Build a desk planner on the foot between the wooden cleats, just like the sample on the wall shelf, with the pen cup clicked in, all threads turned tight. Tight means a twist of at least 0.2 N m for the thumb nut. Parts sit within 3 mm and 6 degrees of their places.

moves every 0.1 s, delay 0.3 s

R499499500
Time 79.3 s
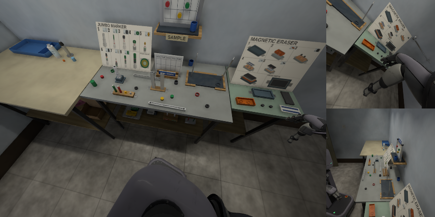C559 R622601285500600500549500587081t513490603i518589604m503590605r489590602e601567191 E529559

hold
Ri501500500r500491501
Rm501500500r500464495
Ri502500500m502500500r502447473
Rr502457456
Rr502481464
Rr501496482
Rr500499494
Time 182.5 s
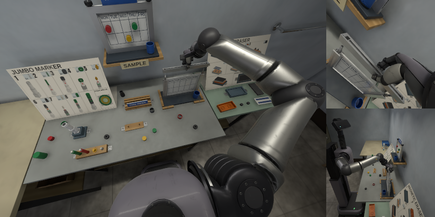C559 R529593368500600500478500597011t513526604i520550605m505549605r492536547e587558291 E488559

R499510499
R499512499
R499513499
R499514499
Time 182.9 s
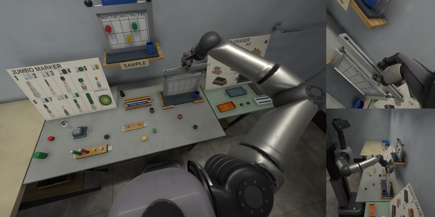C559 R529596367497600501474499597011t512526604i520550605m505549605r492536547e588560290 E488559

R499514499
R499514499
R499513499t501513496i500495498
R499511499
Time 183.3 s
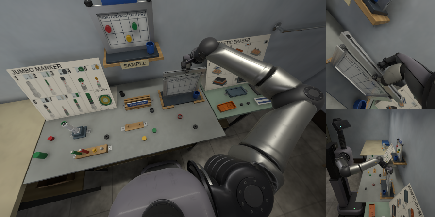C559 R529600367497600501474498597011t512526604i520550605m505549605r492536547e588561290 E488559

R499510499
hold
hold
hold
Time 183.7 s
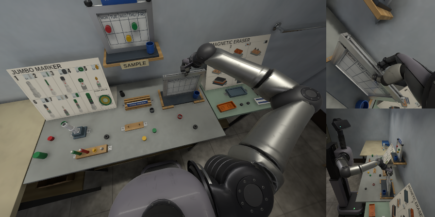C559 R529605367497600501474498597011t513526604i520550605m505549605r492536547e588562290 E488559

hold
Rt500507498i499498499m500496498
Rt500499500i500499500m500499500
Rt500498500i500501500m500501500
Rt500498500i500503500m500503500
Rt500497500i500504500m500504500
Rt500495500i500507500m500508500r500499502
Rt500497500m500506500r500499504
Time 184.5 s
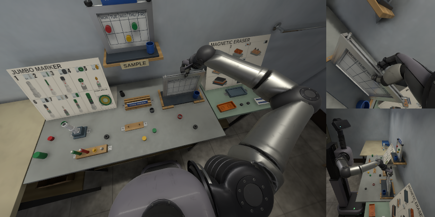C559 R529606368497600501474498597014t513524604i520551605m506550605r492536547e588562290 E488559

Rr500499504
Rr500499505
Rr500499504
Rr500499503
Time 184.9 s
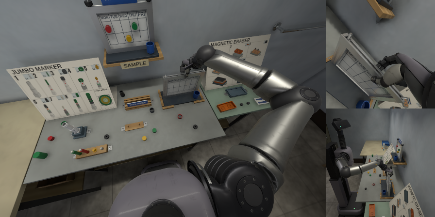C559 R529606368497600501474498597025t512520604i520557605m506557605r492535549e588562290 E488559

Rr500500502
R499498499
R499496499
R499492499
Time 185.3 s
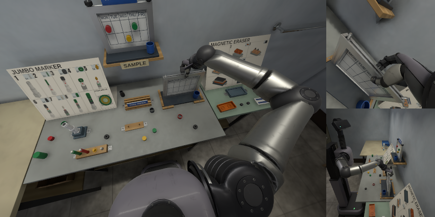C559 R529606368497600501474498597026t512520604i520559605m506558605r492534555e588562290 E488559

R499487499
R500484495500498500500
R502483489500494500500
R506486477500487500500t500492500i500508500m500508500
R510491463500479500500
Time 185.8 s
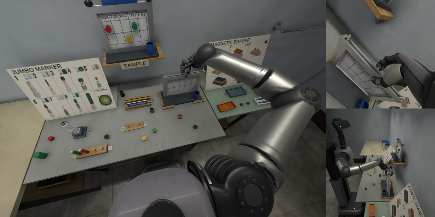C559 R529604367497600501474498597026t512520604i520559605m506558605r492534555e588562290 E488559

R513501453500474499500
R516512448500471499500
R518525447500470499500
R519535448500470499500
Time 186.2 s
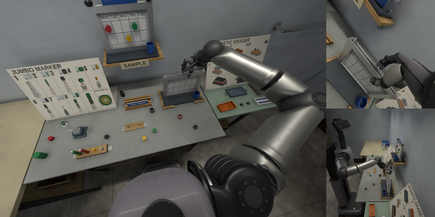C559 R531600361497600500462498593037t512515604i520564605m506564605r492534555e593562285 E488559

R519542449500470499500
R520545450500470499500
R519546450500470499500
R519545451500470500500
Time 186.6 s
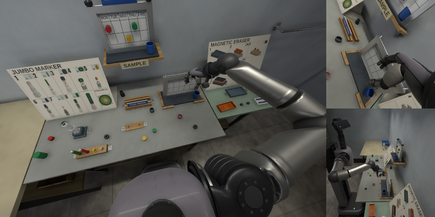C559 R537608342498600500431499572042t512512604i520567605m506566605r492534555e603570267 E488559

R516544453500470499500
R512543456500471499500
R508538463500474499500e502501486
R504529472500479499500
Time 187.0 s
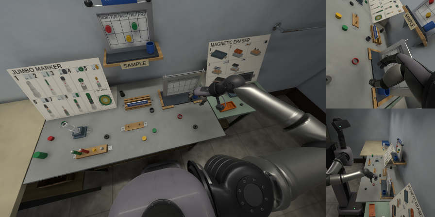C559 R544623326499600500411499545042t512512604i520567605m506566605r492534555e606575254 E488559

R502519483500485499500
R500510491
hold
hold
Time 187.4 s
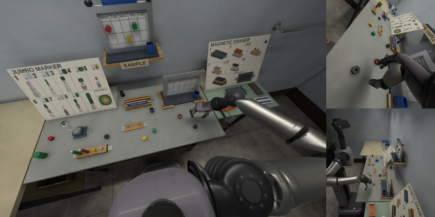C559 R547635314500600500402500518042t512512604i520567605m506566605r492534555e606575250 E488559

hold
hold
hold
hold
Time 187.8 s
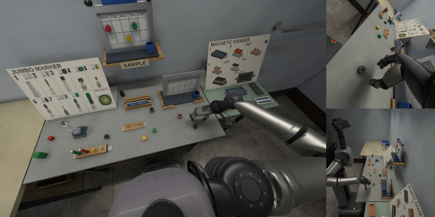C559 R547637313500600500401500513042t512512604i520567605m506566605r492534555e606575250 E488559

R499499501
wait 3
R498504497
R497510494
R496518489
R496523486t500505500i500496500m500496500
R497524487i499498500m500498500
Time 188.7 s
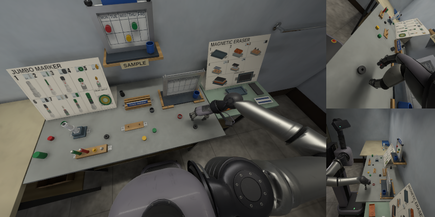C559 R547637313500600500401500513042t512512604i520567605m506566605r492534555e606575251 E488559

R497522490t501506500i499497500m500497500r500500498
R498518493t500504500i500495500m500495500r500499500
R498514496t500504500m500495500r500500501
R499508498t500503500i500495500m500495500r500500501
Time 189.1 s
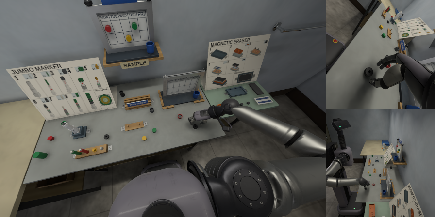C559 R546645309500600500401500513036t512516604i520564605m506564605r492534555e606575250 E488559

Rt500504500i500495500m500495500
Ri500495500m500495500
Rt500504500i500495500m500495500
Rt500499500i500499500m500494500
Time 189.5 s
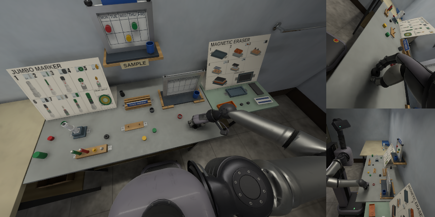C559 R546649307500600500401500513026t513520604i520559605m506558605r492534555e606575251 E488559

Rt500503499i500498499m500498499
Rt501507498i500498499r500500498
Rt501507499
Ri499498500r500500497
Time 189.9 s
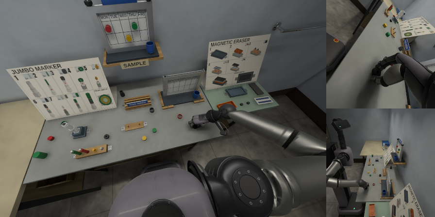C559 R546649307500600500401500513022t513520605i520555606m506553606r492534555e606575251 E488559

Rt500504499m500497499
Rt500504499i499497499r500500498
Rr500501498
R499499500
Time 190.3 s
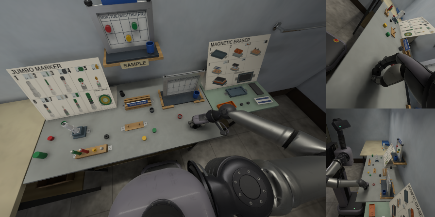C559 R546649307500600500401500513021t513522604i520556605m506555605r492534553e606575251 E488559

R499496500
R499493500t500505499i500497500
R499488500
R500484504t500506499
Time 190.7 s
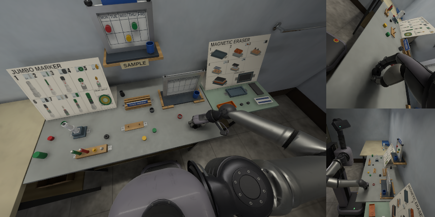C559 R546649307500600500401500513021t513521604i520555605m506554605r492535551e606575251 E488559

R501480510
R504477522
R507474536
R509471547t501506499r500500499
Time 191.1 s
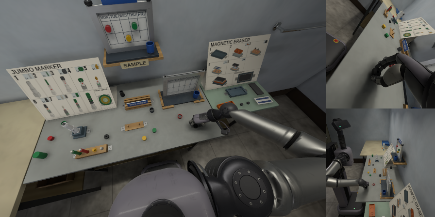C559 R546645308500600500401500513020t512522604i520555606m506554605r492535551e606575249 E488559

R510469553
R510467555
R509464554
R508460553500500500500
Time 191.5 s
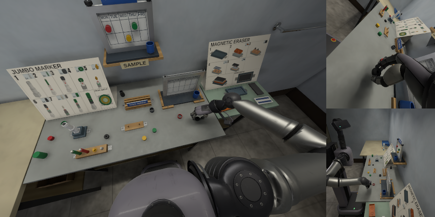C559 R548637320500600500401500513020t513522604i520555606m506554605r492535550e605574258 E488559

R507457551
R506455549
R506454549
R506454549
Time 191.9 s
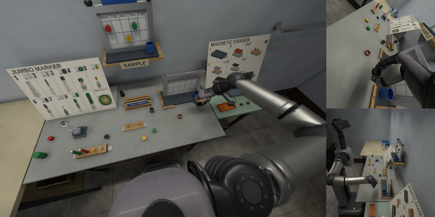C559 R552627335500600500401500513020t513522604i520555606m506554605r492535550e602572268 E488559

R506454548
R504456548
R503459547
R501467541
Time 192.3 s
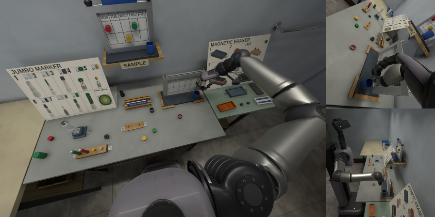C559 R555610354500600499401500513020t513522604i520555606m506554605r492535550e593564284 E488559

R499476532
R498485520
R499492510
hold
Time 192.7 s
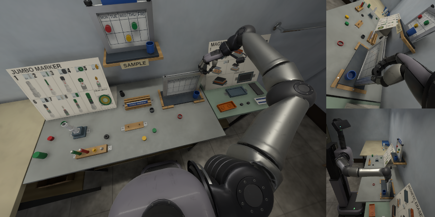C559 R556597369500600499401500513020t513522604i520555606m506554605r492535550e580559297 E488559

hold
hold
hold
hold
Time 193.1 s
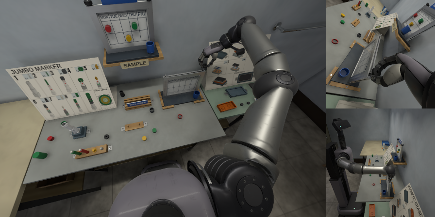C559 R556595373500600500401500513020t513522604i520555606m506554605r492535550e576559300 E488559

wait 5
R500501499
R499503499
R499506499
R499508499
R499509499
R499510499
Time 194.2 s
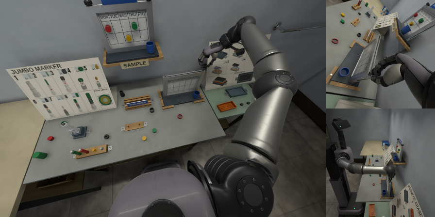C559 R556596373500600500401500513020t513522604i520555606m506554605r492535550e577559300 E488559

R500509499
R500507499
hold
R500501498
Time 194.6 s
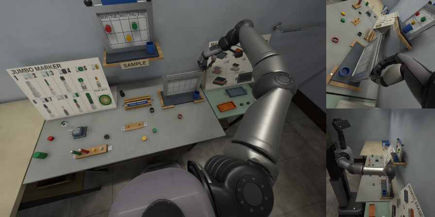C559 R556599373500600500401500513020t513522604i520555606m506554605r492535550e577560300 E488559

hold
hold
hold
R500499498500522500500t502509498i499494498m499495498
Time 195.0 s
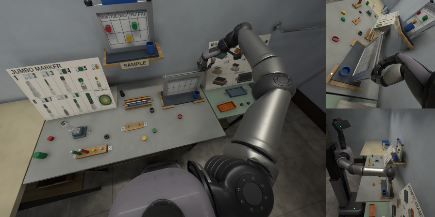C559 R556600373500600500401500513020t512522604i520555606m506555605r492535550e578561300 E488559

R500500498500543500500t502515496i499491497m499492497r500501499e539500466
R501499498500559500500r500501498
R500499498501565501500
R500499498501566501500
R499499498502565501500r500500499e517496477
